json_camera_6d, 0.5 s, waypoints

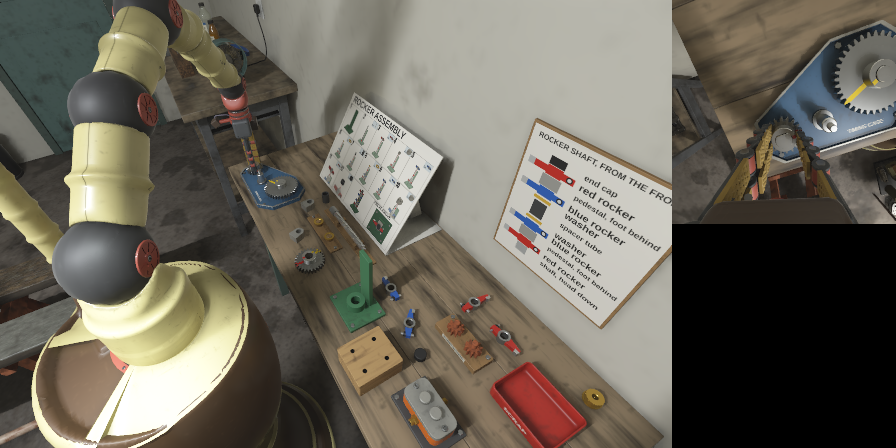R -291 -217 1244, 7 71 70, 18 68 -71, 34. Base. Camera 750, -7 -71 -70
{"arm": {"position": [-0.291, -0.217, 1.244], "rotation": [0.981, -0.178, 0.080, 0.181, 0.680, -0.710], "gripper": 0.034}, "base": [0.000, 0.000, 0.000]}

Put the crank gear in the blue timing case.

{"arm": {"position": [-0.290, -0.217, 1.244], "rotation": [0.981, -0.178, 0.080, 0.181, 0.681, -0.710], "gripper": 0.046}, "base": [0.000, 0.000, 0.000]}
